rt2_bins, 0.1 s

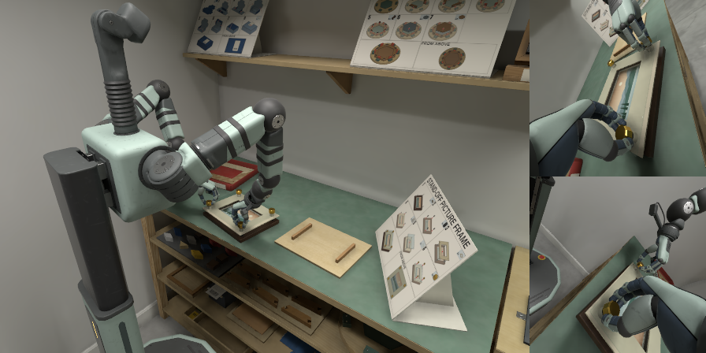R 363 -103 930, 0 0 -100, -7 100 0, 18, tips 13 24 104, 20 55 105, 5 55 105, -8 36 47. L 370 114 930, 0 1 -100, -80 60 1, 18, tips 13 -25 104, 20 -54 105, 5 -56 104, -8 -36 47. Base. Camera -276 -909 1617, 62 65 -43, 72 -69 -1

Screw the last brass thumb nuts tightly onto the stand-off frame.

0 128 128 128 128 128 92 245 128 128 128 128 128 128 128 128 128 128 128 128 128 128 128 128 127 90 246 128 128 128 128 128 128 128 128 128 128 128 128 128 128 128
